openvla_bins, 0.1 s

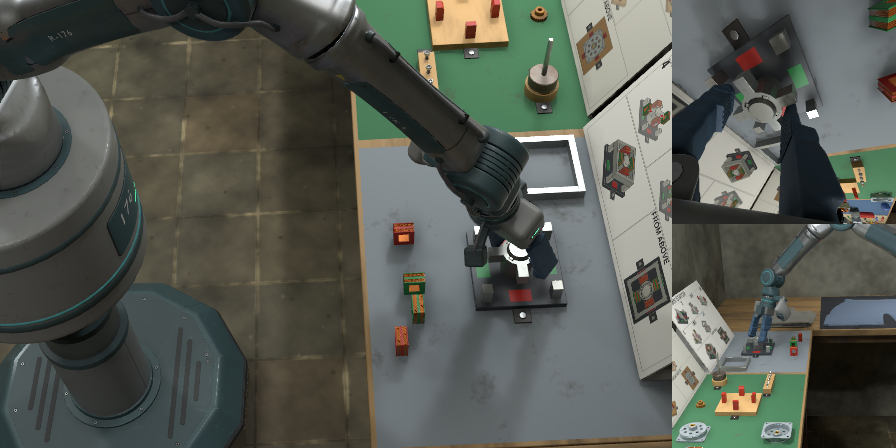R 229 21 1332, 23 34 91, -75 -54 39, 59. Base. Camera 1184, -4 -55 -83

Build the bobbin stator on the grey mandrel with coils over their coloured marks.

127 127 127 128 128 128 168 128 128 128
